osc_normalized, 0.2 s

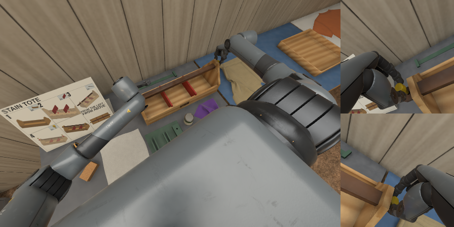R 461 -663 195, -5 1 -100, 96 -26 -5, 5, tips 17 31 124, 25 60 125, 6 45 63, -14 42 57. L 529 -95 222, -1 -2 -100, -100 -3 1, 5, tips 17 -31 124, 25 -61 125, 6 -44 67, -13 -41 60. Base. Head -36 64. Camera 100 -36 813, 35 -26 -90, -58 -81 0

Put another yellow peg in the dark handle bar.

[0.000, 0.000, 0.000, 0.000, 0.000, 0.000, 1.00, 0.000, 0.000, 0.000, 0.000, 0.000, 0.000, 0.000, 0.000, 0.000, 0.000, 0.000, 0.000, 0.008, 0.005, -0.016, 0.000, 0.000, 0.000, 1.00, 0.000, 0.000, 0.000, 0.000, 0.000, 0.000, 0.000, 0.000, 0.000, 0.000, 0.000, 0.000, 0.000, 0.000, 0.000, 0.000, 0.000]
